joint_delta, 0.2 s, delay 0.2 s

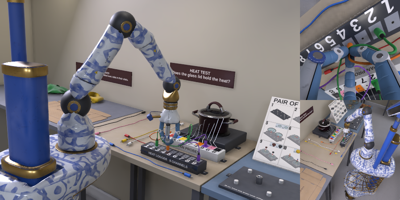R joints 55 24 19 120 -12 38 -47, 362 -246 79, 0 0 -100, 95 32 0, 3, tips 0 -11 146, 9 3 145, -8 4 146. Torso joints 562. Base. Camera -822 -814 590, 84 48 -24, 50 -87 4

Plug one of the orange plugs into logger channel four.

R502495501500502504498513t500497501i505507502m493504501 B500500500
